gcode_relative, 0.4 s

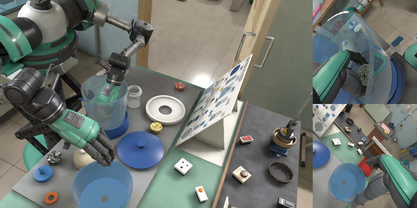R 527 -379 270, 3 1 -100, 97 26 3, 96, tips 15 -12 123, 21 106 124, 4 106 125, -13 107 122, -28 104 102. L 376 -82 73, 5 12 -99, 10 99 12, 56, tips 15 -11 124, 24 -81 125, 6 -82 125, -10 -43 56, -22 -42 51. Base. Camera 808 -687 800, -26 70 -67, 90 42 9

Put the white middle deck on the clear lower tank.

T2 G91 G1 X0.1 Y0.1 Z1.8 A0.0 B0.0 C0.0 S62.3
T2 M100 (thumb) 0.0 -0.9 0.0
T2 M100 (index) -0.3 -2.3 -0.1
T2 M100 (ring) 0.1 1.3 6.5
T2 M100 (little) 0.7 1.4 5.0
